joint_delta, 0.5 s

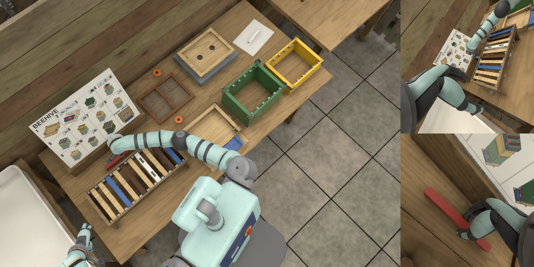R joints 85 19 -58 46 82 -93 85, 659 -51 39, -35 9 -93, 90 -23 -36, 27, tips 12 20 104, 18 59 105, 4 59 105. L joints 57 78 11 114 150 -128 51, 427 300 382, 0 0 -100, -70 72 0, 66, tips 13 0 105, 18 -79 105, 4 -78 105. Torso joints 156. Base. Camera 44 133 1740, 19 -27 -94, -83 -56 -1

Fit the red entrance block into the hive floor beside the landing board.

R493488496476483527482500t500500500i500500500m500500500 L500500500500500500500501t500500500i500500500m500500500 B500500500
